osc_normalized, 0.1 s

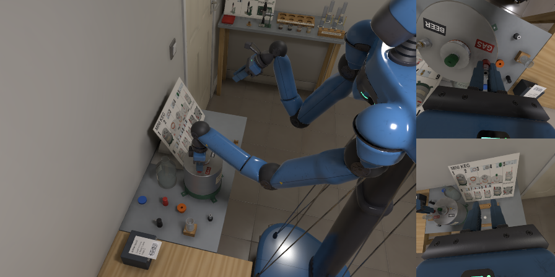R 508 -364 462, 71 4 -71, 5 -100 -1, 24. L 588 -1 228, 1 0 -100, -17 99 0, 14. Base. Camera 375 863 1355, 14 -67 -73, -97 -23 2

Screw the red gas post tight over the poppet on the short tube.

[0.000, 0.000, 0.000, 0.000, 0.000, 0.000, 0.50, -0.004, -0.003, 0.000, 0.002, 0.002, -0.327, 1.00, 0.000, 0.000, 0.000]
